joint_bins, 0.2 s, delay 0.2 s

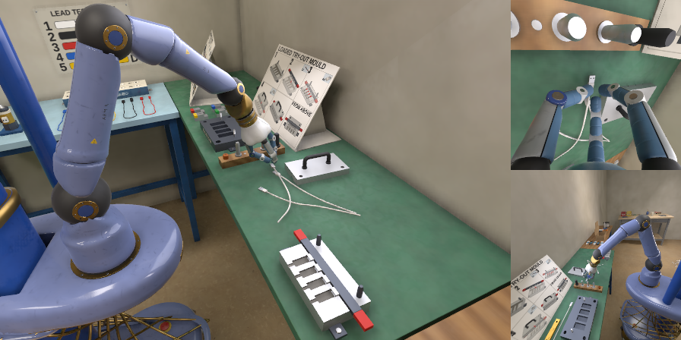R joints -26 18 10 112 -28 29 66, 507 250 39, 42 8 -90, 89 -19 40, 11, tips 0 -13 147, 12 7 146, -12 7 147. Torso joints 427. Base. Camera 387 -556 532, 7 83 -55, 99 -11 -4

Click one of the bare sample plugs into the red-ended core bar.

113 130 111 129 126 119 177 0 128 136 124 118 122 122 139 122 121 128 128 128 128
